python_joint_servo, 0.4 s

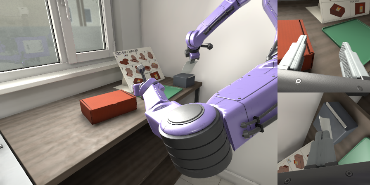R joints 151 3 17 109 -53 -71 38, 539 -294 195, 32 -65 -69, -54 47 -70, 0. L joints 46 66 117 115 -152 -16 -129, 594 155 132, 78 -57 -25, -59 -80 0, 60. Torso joints 717. Base. Camera 102 712 382, 63 -70 -35, -75 -66 -4
right.servo_j([2.643, 0.061, 0.293, 1.896, -0.918, -1.235, 0.660])
right.gripper.move(0.000)
left.servo_j([0.811, 1.144, 2.044, 2.014, -2.655, -0.279, -2.252])
left.gripper.move(0.060)
torso.move(0.717)
base.move(0.000, 0.000, 0.000)

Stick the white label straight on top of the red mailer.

right.servo_j([2.552, -0.080, 0.326, 1.615, -0.360, -1.616, 0.736])
left.servo_j([0.814, 1.142, 2.043, 2.017, -2.652, -0.286, -2.252])
